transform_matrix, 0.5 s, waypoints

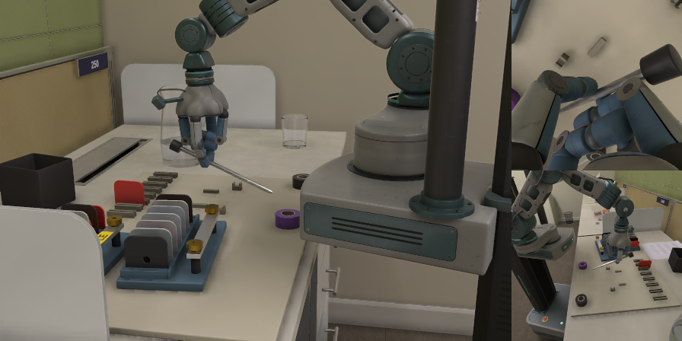R 488 -66 118, -6 0 -100, 24 -97 -2, 5, tips 0 -12 157, -17 0 123, 0 12 158, 23 0 94. Base. Camera -241 1024 480, 47 -84 -29, -87 -48 -1
matrix: 0.969 0.241 -0.061 0.488 0.242 -0.970 0.003 -0.066 -0.059 -0.018 -0.998 0.118; gripper: 0.005; thumb: 0.000 -0.012 0.157; index: -0.017 0.000 0.123; middle: 0.000 0.012 0.158; ring: 0.023 0.000 0.094
base: 0.000 0.000 0.000

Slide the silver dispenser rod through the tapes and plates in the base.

matrix: 0.963 -0.225 -0.146 0.499 -0.206 -0.970 0.131 -0.062 -0.171 -0.097 -0.981 0.117; gripper: 0.000; thumb: 0.000 -0.006 0.154; index: -0.025 0.000 0.110; middle: 0.000 0.002 0.153; ring: 0.023 0.000 0.098
